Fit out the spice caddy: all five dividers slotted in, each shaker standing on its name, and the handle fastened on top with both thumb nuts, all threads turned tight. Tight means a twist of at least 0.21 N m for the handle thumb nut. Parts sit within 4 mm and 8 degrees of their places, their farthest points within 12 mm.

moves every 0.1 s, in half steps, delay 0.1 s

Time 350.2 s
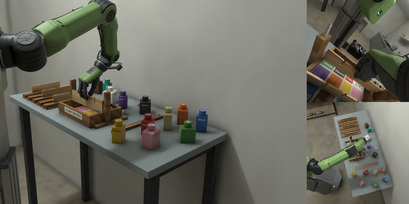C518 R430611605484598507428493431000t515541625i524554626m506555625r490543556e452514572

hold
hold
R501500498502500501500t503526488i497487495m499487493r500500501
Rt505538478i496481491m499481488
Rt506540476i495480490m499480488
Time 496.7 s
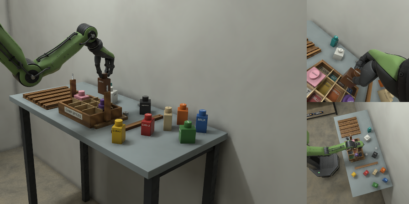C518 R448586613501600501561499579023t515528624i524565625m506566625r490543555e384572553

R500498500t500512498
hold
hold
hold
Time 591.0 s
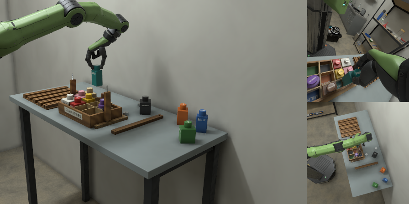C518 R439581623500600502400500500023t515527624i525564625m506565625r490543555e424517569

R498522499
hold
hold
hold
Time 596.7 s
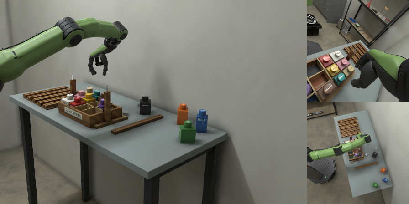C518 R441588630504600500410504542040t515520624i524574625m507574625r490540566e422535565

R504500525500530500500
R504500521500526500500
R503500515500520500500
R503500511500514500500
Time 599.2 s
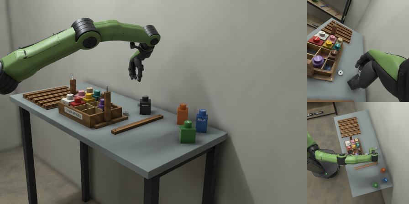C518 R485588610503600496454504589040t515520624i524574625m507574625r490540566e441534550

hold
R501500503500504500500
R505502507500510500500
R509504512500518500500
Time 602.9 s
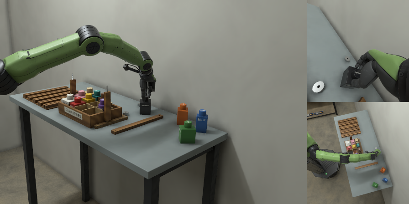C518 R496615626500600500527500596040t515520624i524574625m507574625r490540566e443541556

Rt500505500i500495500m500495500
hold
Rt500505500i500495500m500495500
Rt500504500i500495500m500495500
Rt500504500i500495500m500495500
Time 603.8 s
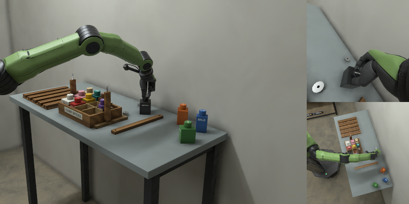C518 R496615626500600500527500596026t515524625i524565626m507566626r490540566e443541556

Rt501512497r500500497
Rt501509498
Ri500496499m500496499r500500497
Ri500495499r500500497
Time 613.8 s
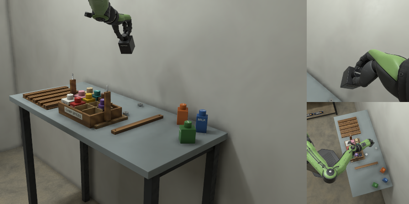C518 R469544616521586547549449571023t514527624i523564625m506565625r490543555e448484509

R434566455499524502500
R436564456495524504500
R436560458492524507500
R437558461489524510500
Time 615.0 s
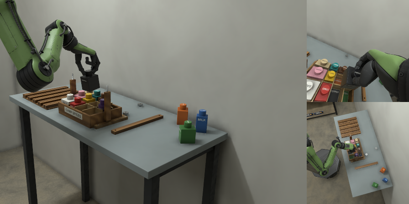C518 R433580595509599508585488551023t514527624i523564625m506565625r490543555e408563508

R483542497490504513500
R493536500496502507500
R498522499498500503500
hold
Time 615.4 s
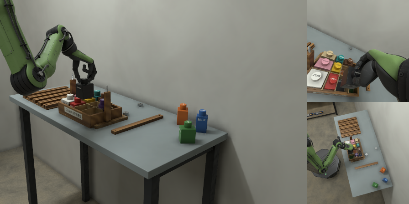C518 R430589594501600501587499549023t514527624i523564625m506565625r490543555e401568512

hold
hold
hold
R499498502
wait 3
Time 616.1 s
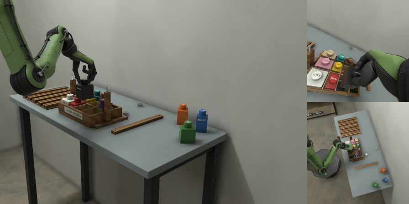C518 R430589594501600501587499549023t514527624i523564625m506565625r490543555e400568512

hold
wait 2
R499504502
R499514502e501518503
R497530501e501536503
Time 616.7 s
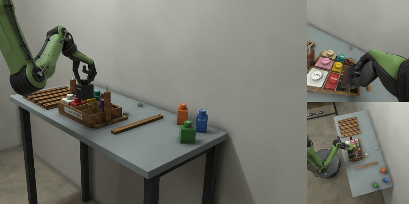C518 R430589594501600501587499549023t514527624i523564625m506565625r490543555e400568512

R498546499t502512497i499494498m500496499e499548502
R500554500e497548498
R500558500e495548497
R497552501e497548501
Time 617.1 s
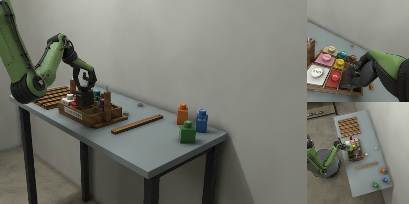C518 R430598594500600501587499549023t514527624i523565625m506565625r490543555e400576512

R497548501e497548501
R497546501e499548502
R499542502e501546503
R500532500e503544506
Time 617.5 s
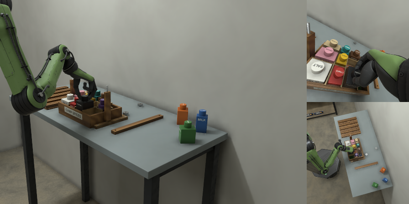C518 R429609594500600501587499550023t515527624i523565625m506565625r490543555e400587512

hold
hold
hold
R498502499
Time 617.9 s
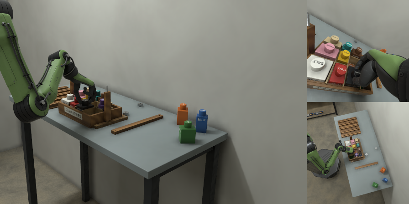C518 R430612594501600501587499549023t515527624i523565625m506565626r490543555e400592513

hold
Rt501510498i499494499
Rt500504499i500498499m500498499
Rt500499500i500501500m500501500
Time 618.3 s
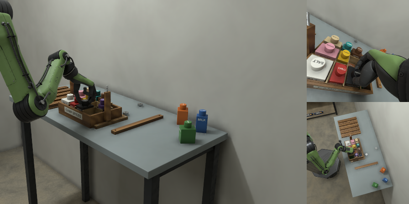C518 R429613594501600501587499549023t515527624i523565625m506565626r490543555e400592512

R500498500t500498500i500502500m500502500
R500496500t500497500i500503500m500503500
R500492500t500496500i500504500m500504500
R500486500t500495500i500505500m500506500r500499504
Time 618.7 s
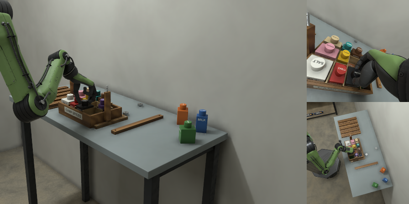C518 R429612594501600501587499549028t514524624i523567625m506567626r490543555e400592512

R500478500498500499500t500497500i500504500r500499505
R500470500499502497500r500500507
R500464500499502497500r500499506
R499462502499502497500t501500500i501501500r500499505
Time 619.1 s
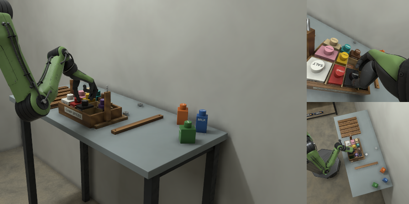C518 R429608594502600501587498549037t514521624i523572625m506573626r490542560e402592514

R497470501
R500480500498500499500r500499502
R500490500498500499500
hold
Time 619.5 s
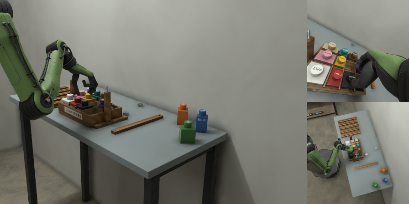C518 R429602594503600500588497548038t515520624i524573625m506573626r490541565e404592518

hold
R502488501
R506474501499502497500
R523464504499506495500
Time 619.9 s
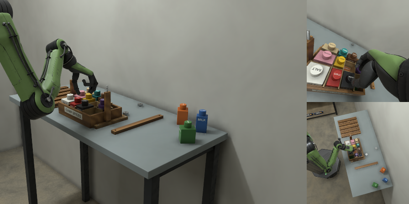C518 R429601594504600500588497548038t515520624i524573625m506573626r490540566e404592519

R543462509498510492500t500499500i500501500
R565468515496512491500m500501500
R583478516494516490500
R594486518494516490500
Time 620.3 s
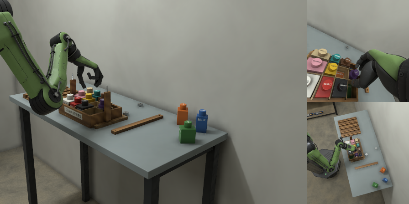C518 R438594596509600498590493543039t515520624i524574625m506573626r490540566e411589525

R599490516497516489500
R599492514499516490500
R595496512500516493500
R586498508500512493500
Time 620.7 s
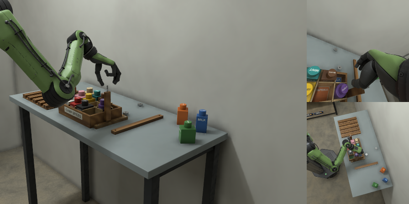C518 R457591599515599493594488532039t515520624i524574625m506574626r490540566e420583530

R571498505500510496500i500501500
R554498503500508496500
R538498502
R521498500501502498500
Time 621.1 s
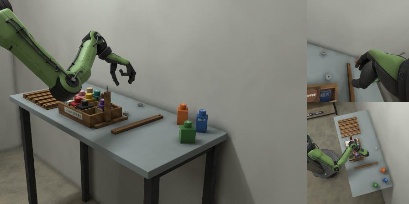C518 R473591601517598492596486525040t515520624i524575625m506574626r490540566e425578533

hold
hold
hold
B501500495
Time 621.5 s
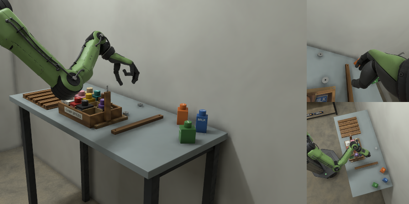C518 R475591601518598492596485523040t515520624i524575625m506574626r490540566e426578533

R500500500500500500500 B505500483
R501500498 B510500464
B515499447
R501502498500500500500 B517499436
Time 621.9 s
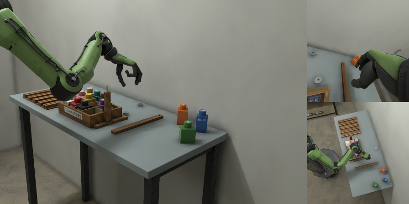C518 R480591593517598491597484517040t515520624i524575625m506574626r490540566e427577530

R501502498 B519499432
B518499435
B516499443
B512499458
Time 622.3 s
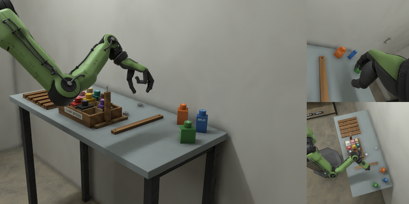C518 R493591568515598487599484499040t515520624i524575625m506574626r490540566e428577516

B507500476
R499498502
R498498503
hold
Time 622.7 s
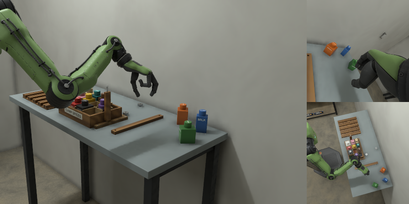C518 R496591560514598487599485492040t515520624i524575625m506574626r490540566e427578511

hold
R500500500
hold
hold
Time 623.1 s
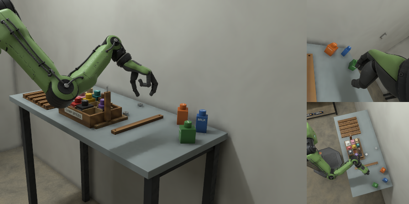C518 R495591561514598487599485493040t515520624i524575625m506574626r490540566e427578511

R513500498500502500500
R529500494501504498500
R548502489501506498500
R563504483499508497500
R580504477502508497500
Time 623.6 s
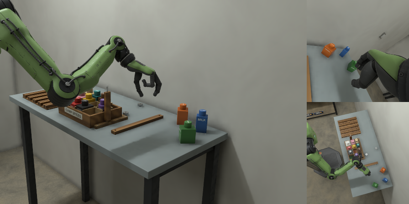C518 R500591560515598487598484490040t515520624i524575625m506574626r490540566e429576512

R592504473503510495500
R597506469505510496500
R598510467505510496500
R592518466507508495500
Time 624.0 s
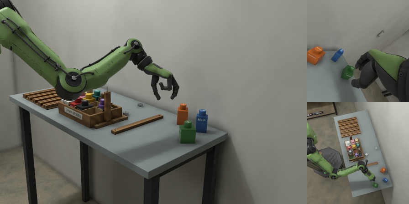C518 R518593555516598487597482483040t515520624i524575625m506574626r490540566e435571516

R584524468507506495500
R564534473506504497500
R546542481506502497500
R522544490505500499500
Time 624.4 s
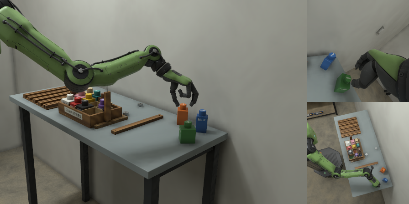C518 R536598549517598491596482478040t515520624i524575625m506574626r490540566e440566521

R507536495
R500520500
hold
hold
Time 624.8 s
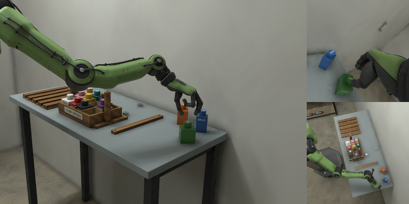C518 R539605547517598494596482478040t515520624i524575625m506574626r490540566e440566522

hold
hold
R500514500500500500500
R500530500502498501500
R500540500
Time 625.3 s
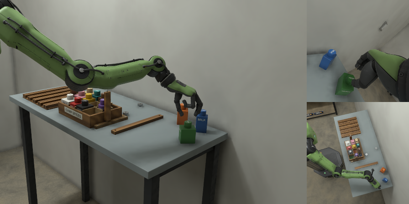C518 R539607547517598494596482478040t515520624i524575625m506574626r490540566e440566522

R500540500503498499500
R500534500
R497526501502498501500
R499512502
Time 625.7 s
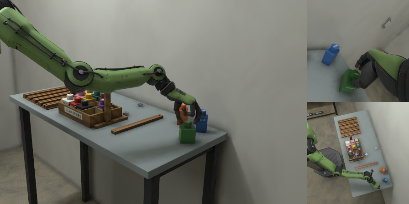C518 R539614547517599496596483479040t515520624i524575625m506574626r490540566e439568523

hold
R500500500
Rt500504500i500496500m500495499
Ri500495500
Rt500504500m500495500
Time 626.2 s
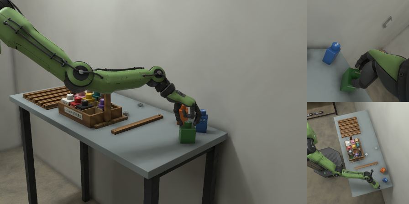C518 R539616547516599497596483479039t515520624i524574625m506573625r490540566e439568524

Rt500503500i500495500m500496500
Rt500503500i500495500m500496500
Rt500503500i500495500m500495500
Rt500503500i500495500m500495500
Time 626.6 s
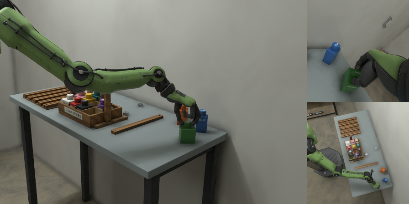C518 R539616547516599497596483479028t515525624i524568625m506567625r490540566e439568524

Rt500499500i500495500m500501500
Ri499497500
Rt500505499i499499499m500497499
Rt501511498i499498499m500494499r500500497
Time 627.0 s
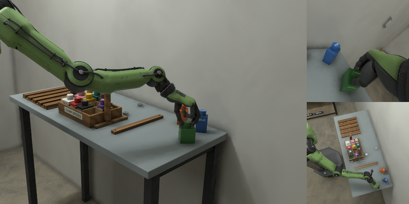C518 R539616547516599497596483479027t515524624i524564626m506567625r490540566e439568524

Rt501507499i500499499m500496499
Rt500507499i500498499m500497499r500500497
Ri499497499m500496498r500500497
Rt500508498r500500497
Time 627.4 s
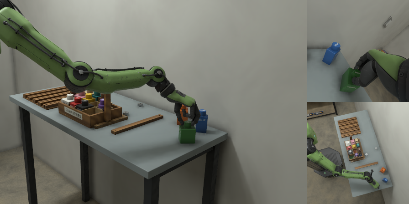C518 R539616547516599496596483479024t515526624i524564625m506566625r490540563e439568524

hold
Rr500500497
R500496500
R500486500500502500500
R499470502498502499500r500501498
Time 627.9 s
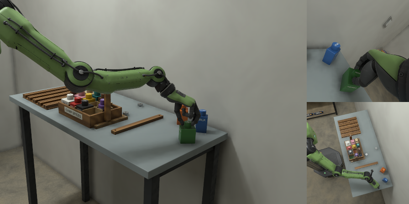C518 R539616547516599496596483479024t515526624i523564625m506566625r490540559e439568524

R494452506
R487438514497500498500
R474430529497498498500t500508498i500496499m500495498r500502499
R460428544496496500500t501510498m500494498
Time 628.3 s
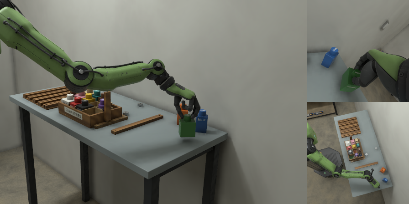C518 R538607549517598495596482478024t515526624i523564625m506565625r490541557e439567522

R448430553497492501500t501511498i500495499
R442434556497490501500
R438438559499490502500
R435438559502488501500
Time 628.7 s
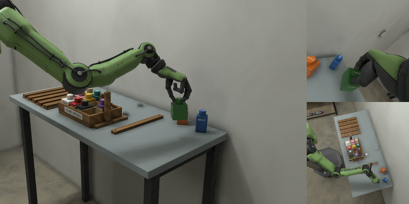C518 R528593558518598493597481484024t515526624i524564625m507565625r490543556e438569522

R433440558502488501500
R432442557502486501500
R430444556502486501500
R431446555503486502500
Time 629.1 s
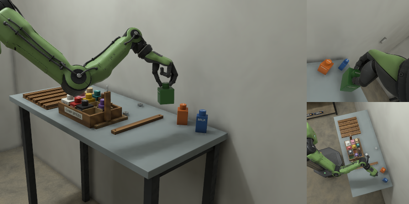C518 R515581569518598496598481492024t515526624i524564625m507565625r490543556e436571525

R438452547503486502500
R447460539503488502500
R460470530502490501500
R472478521502492501500
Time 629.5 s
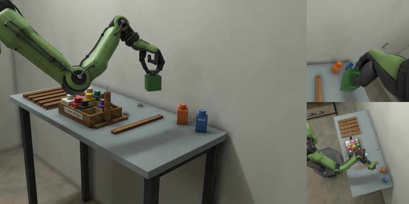C518 R502571579518598499598482501024t515526624i524564625m507565625r490543556e435573530

R484490512
hold
hold
hold
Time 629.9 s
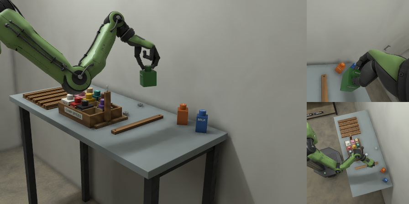C518 R498568582518598501598482504024t515526624i524564625m507565625r490543556e435573533

B496500503
B483500513
B467499526
R493494496 B453498539
